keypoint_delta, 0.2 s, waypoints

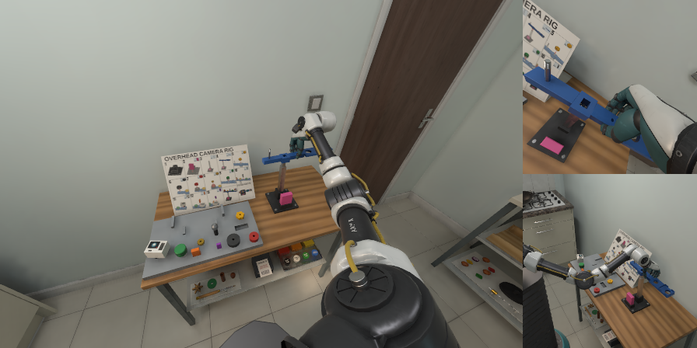R 169 430 718, -7 100 -1, -36 -1 93, 22, tips 14 27 124, 21 64 126, 4 64 125, -12 64 122, -27 75 109. Base. Head -41 36. Camera 710, 1 61 79, 100 -2 0

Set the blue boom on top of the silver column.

R500500500495499514505500487t500530489i500482494m500491496r500496499l500499500 B500500500 E500500
